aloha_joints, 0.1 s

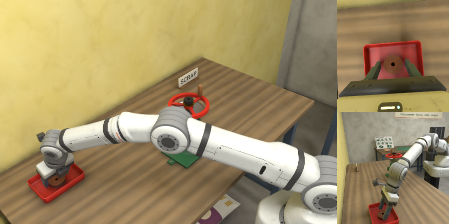R joints 41 68 45 -15 48 38, 649 -564 850, 12 -36 -92, -94 -33 0, 68. Torso joints 481. Base. Camera 644 321 1709, -35 -72 -60, -88 46 -3
[0.712, 1.186, 0.786, -0.258, 0.844, 0.662, 0.62, 0.481, 0.000, 0.000, 0.000]

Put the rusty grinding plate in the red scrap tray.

[0.712, 1.123, 0.816, -0.251, 0.876, 0.651, 0.73, 0.481, 0.000, 0.000, 0.000]
